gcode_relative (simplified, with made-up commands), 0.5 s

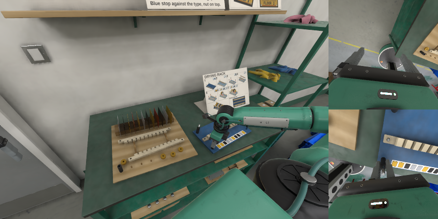R 343 -500 49, -1 0 -100, 32 -95 0, 16. L 553 288 264, 0 0 -100, 0 -100 0, 110. Base. Head -32 38. Camera 127 -46 624, 67 -41 -62, -53 -85 0

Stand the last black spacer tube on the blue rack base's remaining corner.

T1 G91 G1 X0.3 Y0.2 Z11.0 A0.0 B0.0 C0.0 S32.0
